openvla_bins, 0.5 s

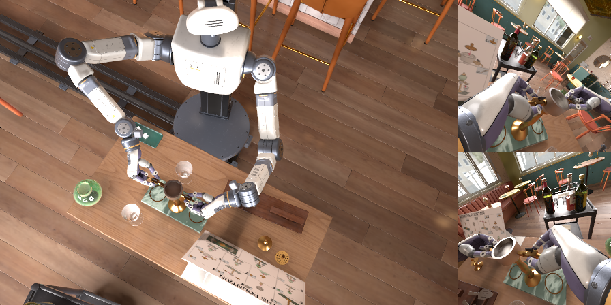R -280 105 1488, 70 57 43, -45 82 -35, 4, tips 16 33 124, 16 60 125, 7 45 63, -10 43 56, -22 41 51. L -147 172 1473, -86 -30 42, 46 -82 35, 3, tips 15 -33 124, 16 -59 125, 6 -43 71, -10 -40 62, -21 -39 56. Base. Camera 2407, 5 -36 -93

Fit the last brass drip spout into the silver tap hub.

133 131 128 128 128 128 0 128 128 128 128 128 128 128 128 128 128 128 128 128 128 128 127 128 128 128 128 128 0 128 128 128 128 128 128 128 128 124 128 127 125 127 127 125 128 128 128
